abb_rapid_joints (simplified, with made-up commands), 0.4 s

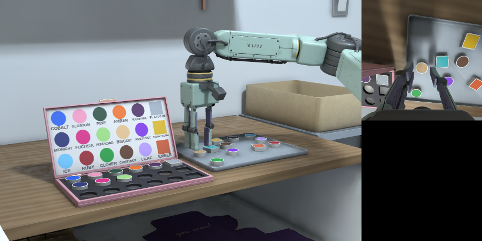R joints 36 102 -81 104 -76 95 -116, 684 148 45, 0 0 -100, 11 -99 0, 39. Torso joints 550. Base. Camera -332 812 345, 84 -50 -20, -52 -86 -1
MoveAbsJ [35.7,102.1,-81.3,104.4,-75.9,95.4,-115.9], v10, fine, tool0;
g_MoveTo 38.6;
Set_torso [550.0];
Set_base [0.0,0.0,0.0];

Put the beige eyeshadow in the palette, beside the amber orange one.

MoveAbsJ [35.8,101.2,-82.5,105.2,-77.2,94.4,-115.6], v40, fine, tool0;
Set_base [-0.1,-0.2,0.0];
